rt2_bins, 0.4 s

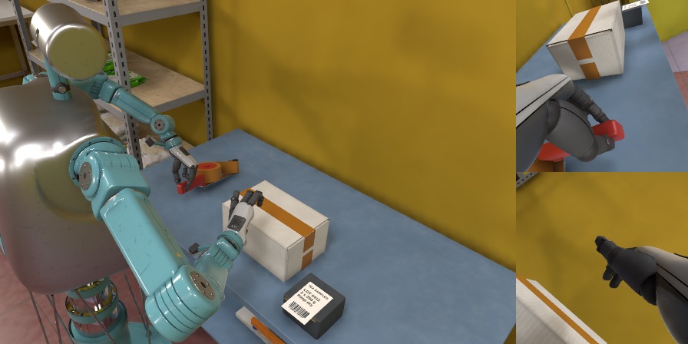R 405 -258 965, 74 34 -57, 52 23 82, 0, tips 64 95 80, 23 80 105, 5 84 111. L 394 123 845, -32 -20 -93, -59 81 3, 6, tips 9 -31 123, 16 -58 125, 7 -45 62. Base. Camera -137 -955 1707, 52 65 -56, 79 -61 2

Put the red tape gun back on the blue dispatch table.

0 128 128 128 128 128 128 255 128 128 128 128 128 128 128 128 128 120 123 94 119 132 111 255 130 128 127 128 128 128 128 128 128 128 128 128
